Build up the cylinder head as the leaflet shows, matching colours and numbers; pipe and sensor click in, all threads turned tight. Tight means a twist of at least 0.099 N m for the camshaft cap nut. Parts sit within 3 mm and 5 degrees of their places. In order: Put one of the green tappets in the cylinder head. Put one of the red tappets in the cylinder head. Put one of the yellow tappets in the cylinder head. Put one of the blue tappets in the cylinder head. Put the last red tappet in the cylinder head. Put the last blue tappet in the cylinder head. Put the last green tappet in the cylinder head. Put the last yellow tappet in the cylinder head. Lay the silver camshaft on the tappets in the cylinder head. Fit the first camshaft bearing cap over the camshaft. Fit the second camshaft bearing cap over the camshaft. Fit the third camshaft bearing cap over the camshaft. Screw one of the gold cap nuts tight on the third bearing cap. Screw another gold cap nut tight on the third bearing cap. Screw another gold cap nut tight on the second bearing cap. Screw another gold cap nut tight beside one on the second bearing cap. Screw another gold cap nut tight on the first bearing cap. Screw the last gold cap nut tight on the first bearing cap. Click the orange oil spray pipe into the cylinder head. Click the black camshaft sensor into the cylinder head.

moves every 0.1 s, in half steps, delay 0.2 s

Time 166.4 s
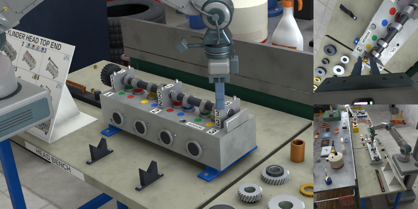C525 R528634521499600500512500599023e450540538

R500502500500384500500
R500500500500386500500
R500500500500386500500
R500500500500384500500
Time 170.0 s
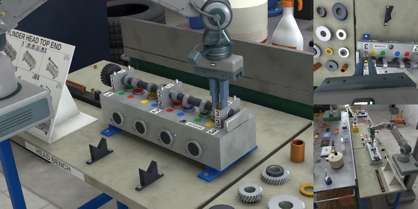C525 R527635521499600499428500569012e448541532

R500500503500616500500
R500500503500616500500
R500500503500616500500
R500500503500616500500e507500521
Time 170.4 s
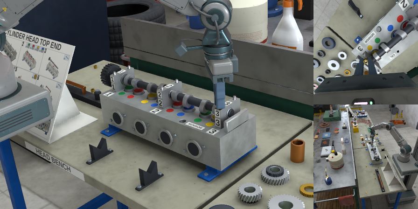C525 R527635521499600500492500600012e449539539

R499498501500616500500
R499498501500616500500
R499498501500616500500
R499498501500614500500
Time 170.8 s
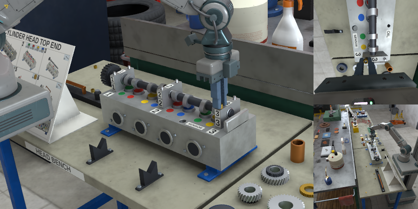C525 R527635521499600500576501565012e451539544

R499498501500614500500
R499498501500616500500
R499498501500616500500
R499498501500616500500
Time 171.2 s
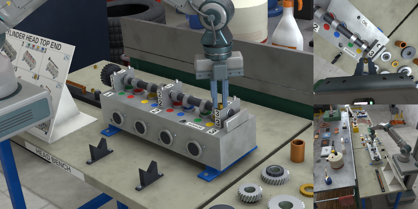C525 R528635521500600500599500487012e453540550

R499498501500616500500
R499500501500616500500
R499500501500616500500
R499498501500610500500
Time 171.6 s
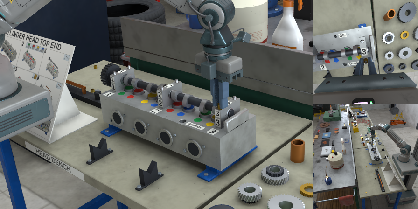C525 R528634521500600500557500418012e455541557

R497498503500586500500
R497498503500558500500
R497498503500530500500
hold
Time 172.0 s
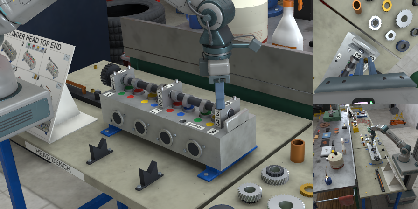C525 R528634521501600499485499401012e456543562

hold
R499500501501502501513
hold
hold
